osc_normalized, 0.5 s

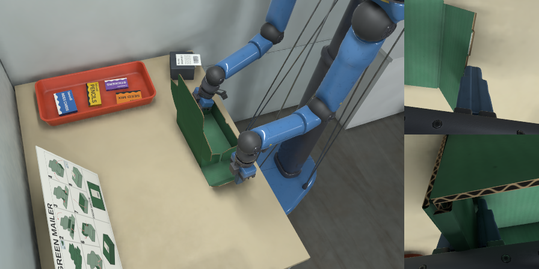R 458 -75 802, 34 4 -94, -11 99 1, 18. L 407 306 864, -1 5 -100, -12 99 5, 0. Base. Camera 826 851 1996, -25 -55 -80, -95 31 8

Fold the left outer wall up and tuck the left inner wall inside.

[0.000, 0.000, 0.000, 0.000, 0.000, 0.000, 0.61, 0.032, -0.271, 0.132, -0.049, -0.011, 0.002, 0.64, 0.000, 0.000, 0.000]
